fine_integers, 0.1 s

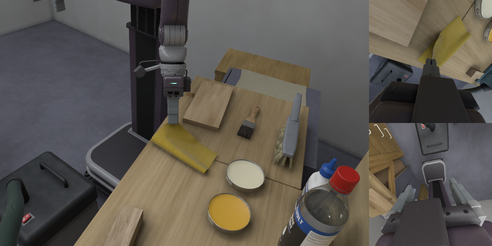R 350 19 1137, 0 0 -100, 0 -100 0, 94. L 326 461 933, 27 28 -92, 73 56 38, 2. Camera 848 809 1453, -66 -39 -65, -57 82 9
34993,1888,113704,31395,14,-31,9400,32598,46138,93287,12964,26660,5663,188

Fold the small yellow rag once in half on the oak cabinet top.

34972,1877,113707,31405,13,-16,9400,32093,45082,91648,12966,26667,5651,278
